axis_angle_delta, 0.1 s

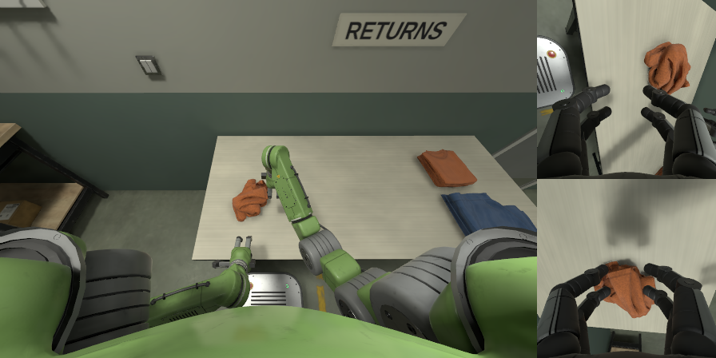R 502 -25 170, 12 -1 -99, -99 2 -12, 49, tips 18 -32 147, 18 32 147, -18 33 147, -18 -32 147. L 253 92 127, 56 -1 -83, 83 0 56, 45, tips 19 30 147, 18 -31 147, -18 -30 147, -18 31 147. Base. Head 0 57. Camera 101 1 872, 54 0 -84, 0 -100 0

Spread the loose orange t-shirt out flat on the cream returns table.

right position: 3.9 2.1 0.0; rotation: -0.01 1.00 0.00 4.1; gripper: 4.9; index: 0.0 0.0 0.0; middle: 0.0 0.0 0.0; ring: 0.0 -0.1 0.0
left position: 0.0 0.0 0.0; gripper: 4.5; thumb: 0.0 0.0 0.0; index: 0.0 0.0 0.0; middle: 0.0 0.0 0.0; ring: 0.0 0.0 0.0
base: 0.0 0.0 0.0
